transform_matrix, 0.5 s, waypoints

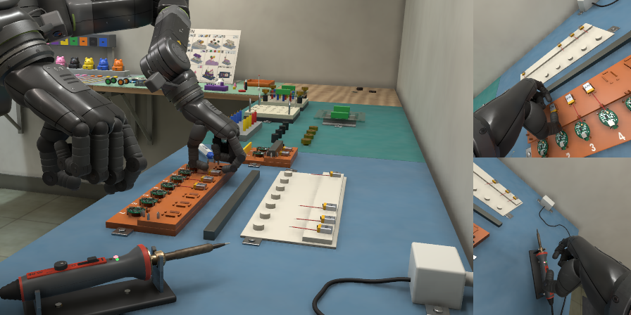R 467 -257 892, 0 0 -100, 100 0 0, 15, tips 17 26 107, 18 68 108, 6 43 74, -10 40 66, -22 39 60. L 483 168 801, 0 -4 -100, -100 -1 0, 13, tips 17 -27 106, 18 -66 108, 7 -44 71, -10 -41 63, -22 -40 56. Base. Camera 726 -719 1066, -22 94 -25, 97 23 3
right matrix: 0.000 1.000 0.002 0.467 1.000 0.000 -0.002 -0.257 -0.002 0.002 -1.000 0.892; gripper: 0.015; thumb: 0.017 0.026 0.107; index: 0.018 0.068 0.108; middle: 0.006 0.043 0.074; ring: -0.010 0.040 0.066; little: -0.022 0.039 0.060
left matrix: 0.014 -1.000 0.002 0.483 -0.999 -0.014 -0.035 0.168 0.035 -0.001 -0.999 0.801; gripper: 0.013; thumb: 0.017 -0.027 0.106; index: 0.018 -0.066 0.108; middle: 0.007 -0.044 0.071; ring: -0.010 -0.041 0.063; little: -0.022 -0.040 0.056
base: 0.000 0.000 0.000

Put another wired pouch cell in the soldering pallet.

right little: -0.021 0.039 0.059
left matrix: 0.014 -1.000 0.002 0.500 -0.999 -0.014 -0.035 0.175 0.035 -0.001 -0.999 0.818; gripper: 0.014; thumb: 0.018 -0.027 0.107; index: 0.018 -0.067 0.108; middle: 0.007 -0.044 0.074; ring: -0.010 -0.040 0.066; little: -0.022 -0.040 0.058
